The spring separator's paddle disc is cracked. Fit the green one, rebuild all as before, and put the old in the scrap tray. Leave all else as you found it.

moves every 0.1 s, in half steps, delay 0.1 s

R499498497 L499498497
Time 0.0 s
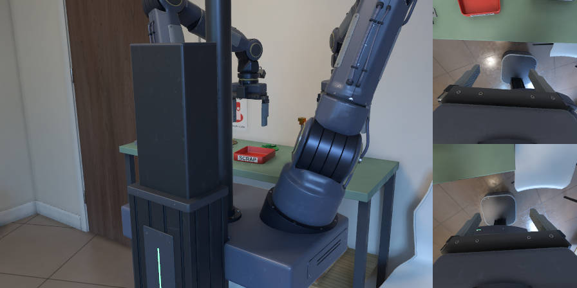C513 R581550530500600500578500437110e579463457 L523556587500600500578500437110e462464549

B502503500
B507510501
L499500502 B513519503
B520528504
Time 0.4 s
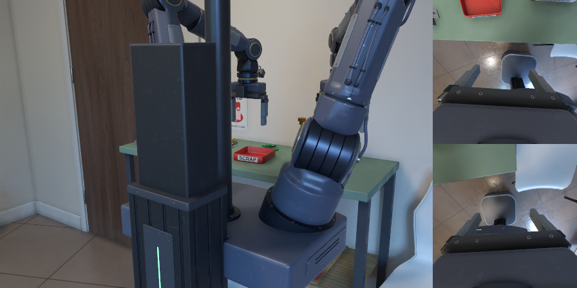C513 R580550535500600500578500437110e577463462 L521555591500600500578500437110e461464554

B526536504
B531543505
B534548506
R497500501 B536551507
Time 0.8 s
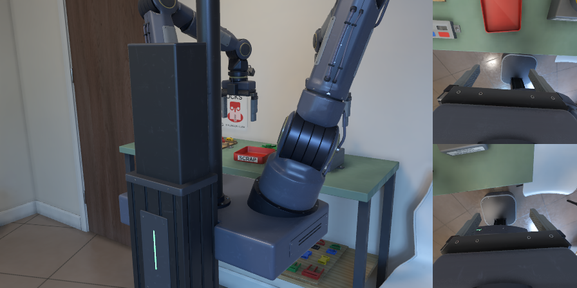C513 R573550558500600500579500438110e572463485 L513556614500600500579500438110e454464575

B537552507
B537552507
B536551506
B532546506
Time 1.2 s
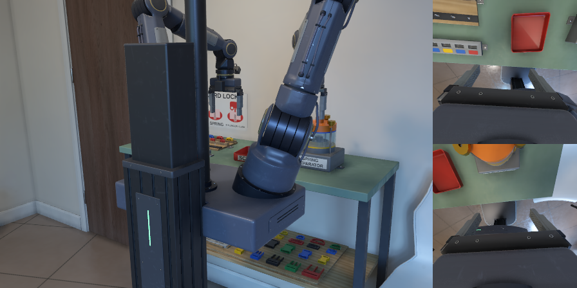C513 R563550587500600499580500440110e564463513 L503556641500600500580500440110e444464600

B529541506
B524534504
B519526503
B513517502
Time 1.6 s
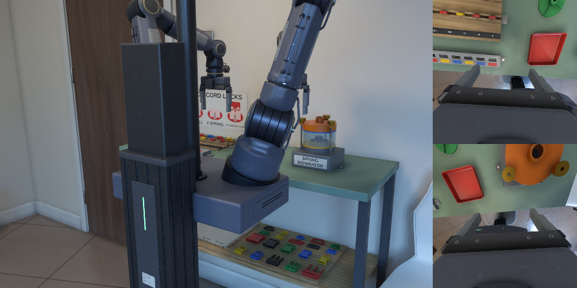C513 R557550604500600500581500441110e559463529 L496556658500600500581500441110e438464615

B505507501
hold
hold
hold
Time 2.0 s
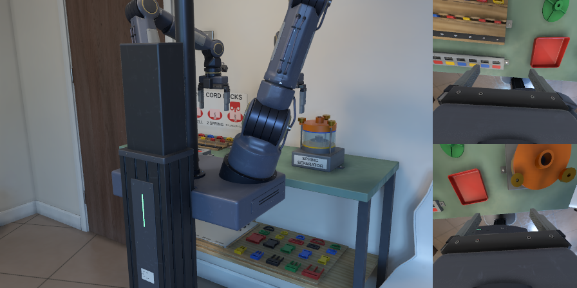C513 R556550607500600500581500441110e557463535 L494555661500600500581500441110e436464620

hold
R507496503500530500460 L474498507
R516490504500562500460 L447496516
R522488509500584500460 L429496524
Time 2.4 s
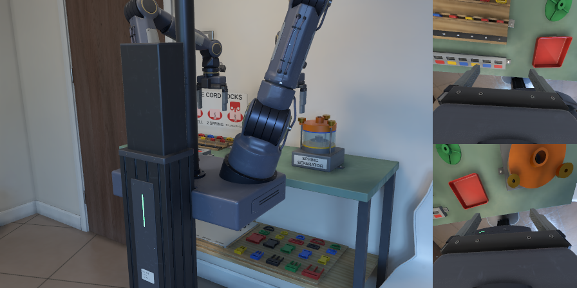C513 R557549608500600500571500430110e557463535 L491555662500600500581500441110e435464619

R529486513500600500500 L418496528
R531488514500606500460 L416496529
R527490513501606498460 L416496528
R525492512501606498500 L416496528
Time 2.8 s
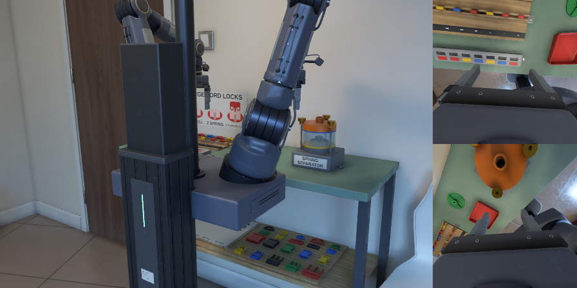C513 R563547611500600500503500400070e557463537 L473555669500600500581500441110e429464614

R524496509500604500500 L416494528
R522498509502606501500 L414494529
R519500507500606500500 L417496530
R517502507500602500500 L431496523
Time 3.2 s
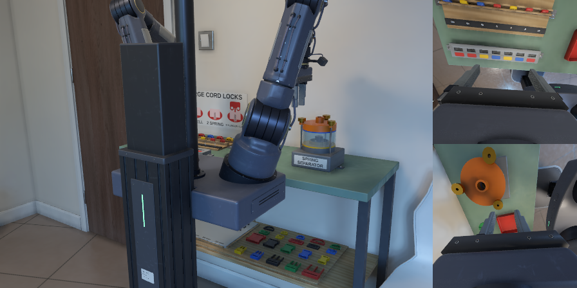C513 R568546614500600500431500427042e556463540 L455554676500600500581499441110e426463610

R515508506500594500500 L446496518
R516522504501568498500 L471498508
R515534506501542498500
R508524501500518500500
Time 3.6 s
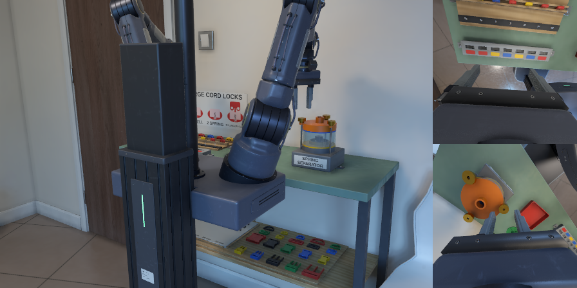C513 R572550616500600500402500479042e555463544 L445554679500600500581500441110e426463610

R503508499
hold
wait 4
R500498496 L500496496
hold
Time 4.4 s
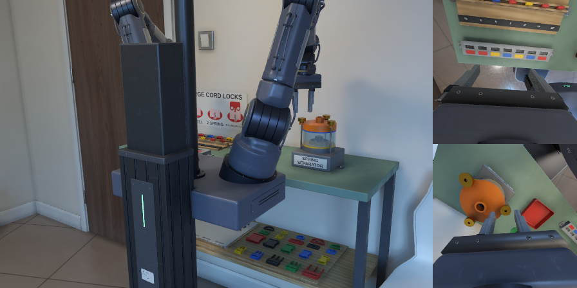C513 R572552616500600500401500484042e555463546 L445554679500600500581500441110e426463610

hold
hold
R499516497500514500500
R496532499500526500500
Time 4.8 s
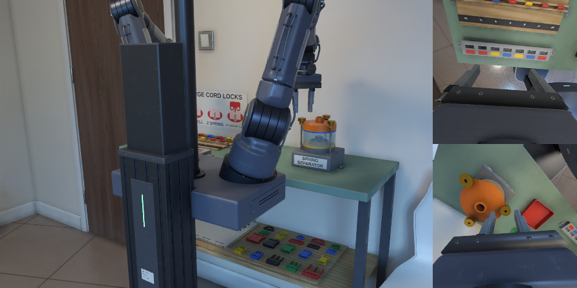C513 R572552616500600500401500484042e555463546 L445553679500600500581500441110e426463610

R496534499500520500500
R499530497
R499518497
hold
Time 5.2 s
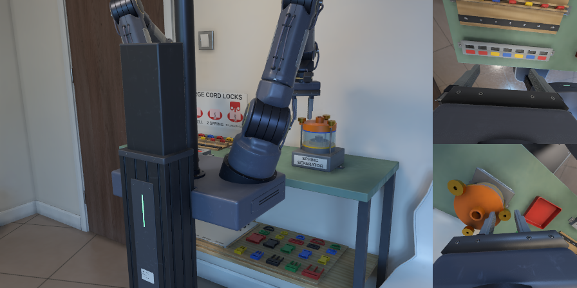C513 R572559616500600500400500497042e555463549 L445554679500600500581500441110e426463610

hold
R501498498502500501474
hold
R499500497500500500500
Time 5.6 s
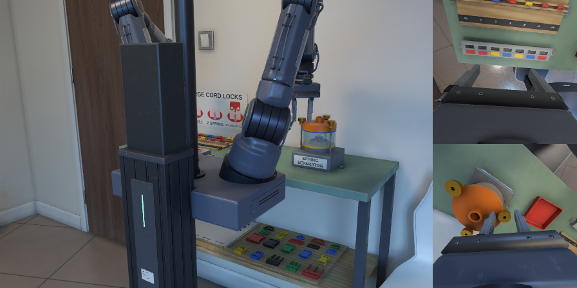C513 R572560616500600500400500497042e555464549 L445554679500600500581500441110e426463610

R499500497
hold
hold
R499498497
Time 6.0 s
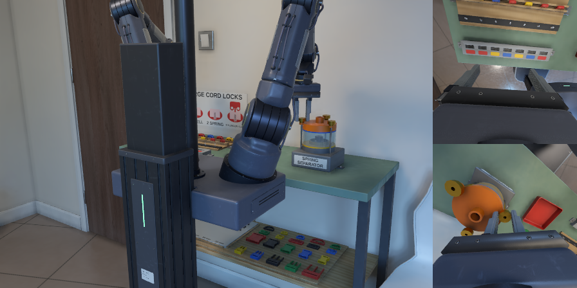C513 R572560616500600500400500497027e555464549 L445554679500600500581500441110e426463610

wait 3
R499498497500454500500
R499498497500406500500
R499498497500390500500
R499498497500390500500
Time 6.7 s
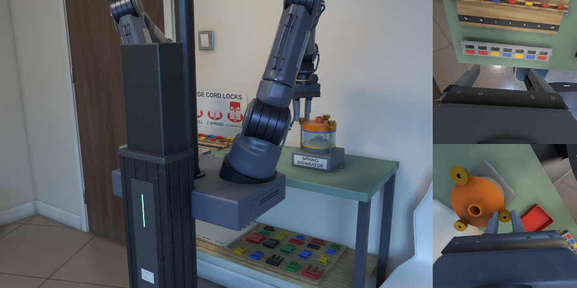C513 R572560616500600500407500463027e557464548 L445553679500600500581500441110e426463610

R499498497500388500500
R499498497500390500500
R497498497500388500500
R497498497500390500500
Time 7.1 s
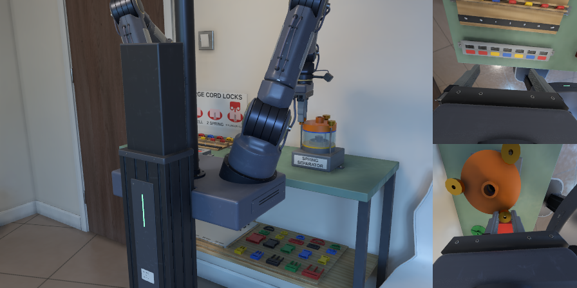C513 R572560616500600500465500406027e560465547 L445553679500600500581500441110e426463610

R497498497500388500500
R498498495500390500500
R498498495500388500500
R498498495500390500504
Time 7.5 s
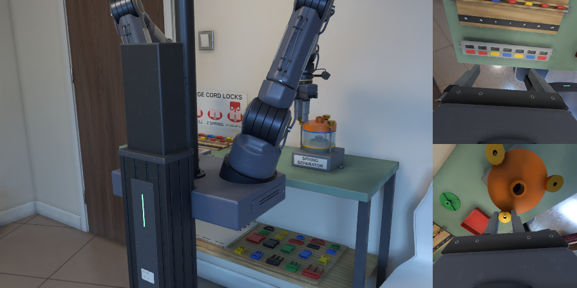C513 R572560616500600500546500411027e563466546 L445554679500600500581500441110e426463610

R498498495500392500500
R498498495500390500500
R498498495500390500500
R500498496498390499500
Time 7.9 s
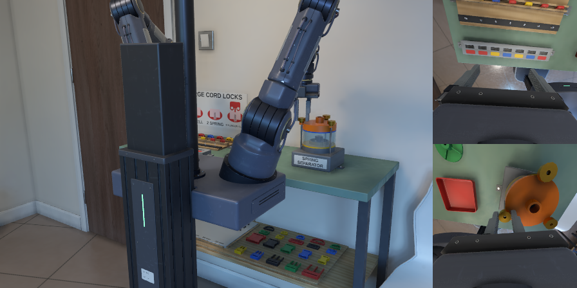C513 R572560616500600501597500475027e566467545 L445553679500600500581500441110e425463610

R500498496498388499500
R500498496498388499500
R500498496500388500500
R500498496500388500500
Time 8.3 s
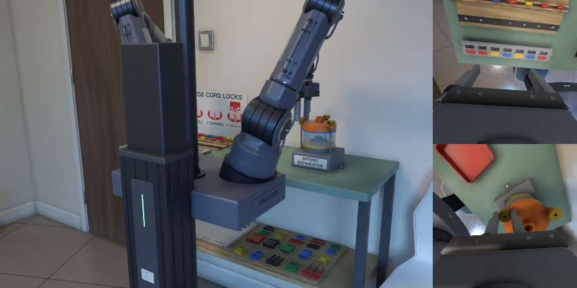C513 R572560616500600500584500554027e569469544 L445554679500600500581500441110e426463610

R500498496500388500500e523512496
R500498496500390500500
R500498496501390498500
R500498496501390498500
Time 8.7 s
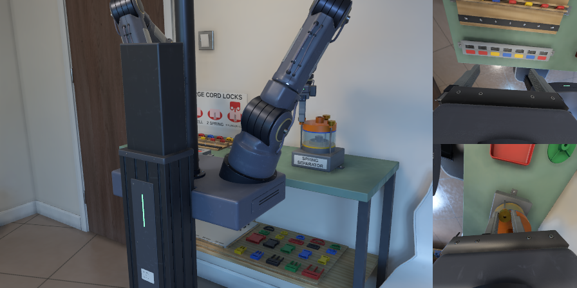C513 R572560616500600500515500599027e573471543 L445553679500600500581500441110e426463610

R500498496500390500500
R500498496500388500500
R500498496500388500500
R500498496500396500510
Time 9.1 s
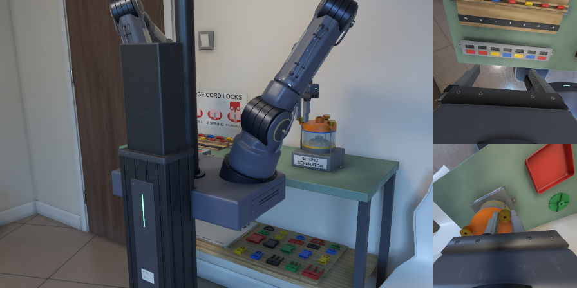C513 R572560616500600500437500577027e577473543 L445554679500600500581500441110e426463610

R500498496500434500509
hold
hold
hold
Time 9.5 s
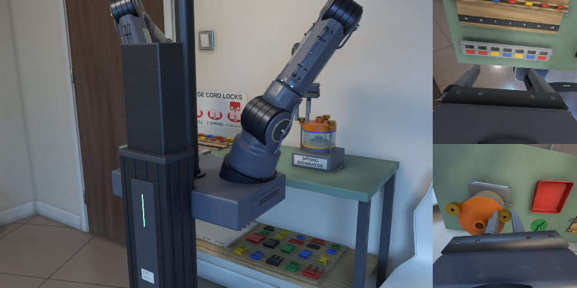C513 R572560616500600500407500538027e580475542 L445553679500600500581500441110e426463610

hold
R501500498500500500500
hold
hold
R499498497500546500500
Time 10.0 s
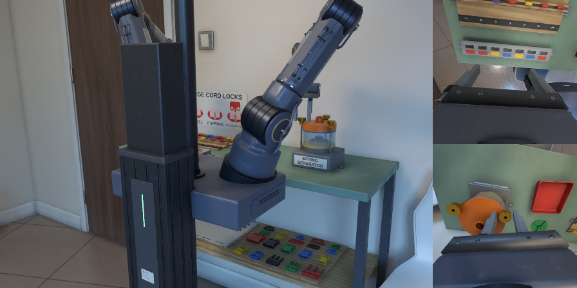C513 R572560616500600500407500538036e580475542 L445553679500600500581500441110e426463610

R499498497500594500500
R498498499500608500500
R498498499500610500500
R501498498500610500500
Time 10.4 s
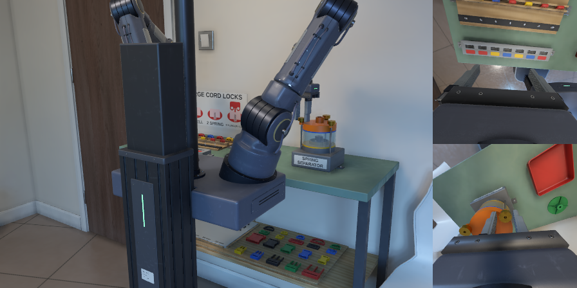C513 R572560616500600500449500586036e577473543 L445553679500600500581500441110e426463610

R501500498500612500500
R499500497500612500500
R499498497500610500500
R499498497500610500500
